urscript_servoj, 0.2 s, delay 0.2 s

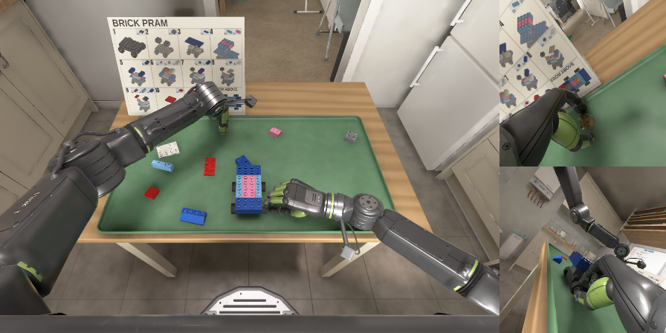R joints 10 47 -45 105 133 -33 -99, 356 -53 33, 18 68 -71, 19 68 71, 4, tips 15 33 125, 15 60 125, 6 44 74, -10 40 66, -21 39 60. L joints 63 14 -72 59 33 -60 54, 656 87 26, 0 0 -100, -100 -5 0, 47, tips 15 -16 124, 24 -78 125, 6 -78 125, -10 -40 67, -22 -39 60. Torso joints 456. Base. Head 0 55. Camera 94 -1 593, 57 0 -82, 0 -100 0
servoj([0.1751, 0.8155, -0.7857, 1.8259, 2.3257, -0.5706, -1.7282]) # right
rq_move(244) # right
set_thumb([0.015, 0.033, 0.125]) # right
set_index([0.015, 0.060, 0.125]) # right
set_middle([0.006, 0.044, 0.074]) # right
set_ring([-0.010, 0.040, 0.066]) # right
set_little([-0.021, 0.039, 0.060]) # right
servoj([1.1007, 0.2453, -1.2646, 1.0262, 0.5799, -1.0546, 0.9383]) # left
rq_move(130) # left
set_thumb([0.015, -0.016, 0.124]) # left
set_index([0.024, -0.078, 0.125]) # left
set_middle([0.006, -0.078, 0.125]) # left
set_ring([-0.010, -0.040, 0.067]) # left
set_little([-0.022, -0.039, 0.060]) # left
set_torso([0.456])
set_base([0.000, 0.000, 0.0000])
set_head([-0.0002, 0.9613])

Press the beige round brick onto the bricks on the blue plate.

servoj([0.1762, 0.8141, -0.7927, 1.8176, 2.3181, -0.5680, -1.7274]) # right
rq_move(255) # right
set_thumb([0.015, 0.034, 0.124]) # right
set_index([0.017, 0.050, 0.123]) # right
servoj([1.1013, 0.2446, -1.2645, 1.0248, 0.5804, -1.0547, 0.9377]) # left
rq_move(170) # left
set_thumb([0.015, -0.024, 0.124]) # left
set_index([0.024, -0.069, 0.125]) # left
set_middle([0.006, -0.070, 0.125]) # left
set_little([-0.021, -0.039, 0.060]) # left
set_base([0.000, 0.000, 0.0001])
set_head([0.0023, 0.9601])
